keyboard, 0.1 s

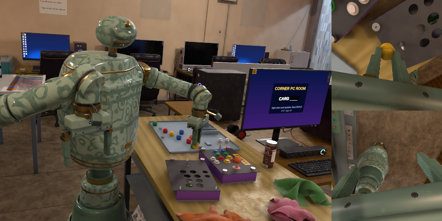R -191 352 731, 1 100 1, -73 1 -68, 110. L 171 470 1195, 0 100 1, -58 1 -81, 21. Base. Camera 1463, 2 27 96, 100 -7 0

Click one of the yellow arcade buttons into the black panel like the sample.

L> a7 f1 s24 e4 x21
